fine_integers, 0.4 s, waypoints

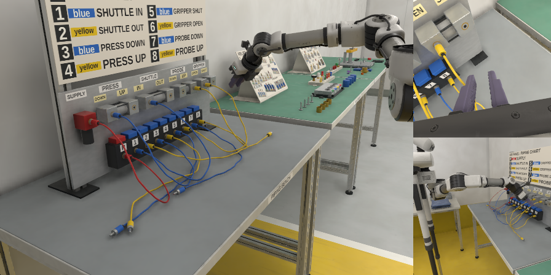R 867 -344 223, 64 -31 -70, -44 -90 0, 22. Base. Camera 231 880 488, 50 -80 -33, -85 -53 -3
86698,-34436,22275,26779,-6254,11163,2155,0,0,0

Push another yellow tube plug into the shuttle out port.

80732,-37131,15518,23550,-11631,9736,2155,1,-2,0
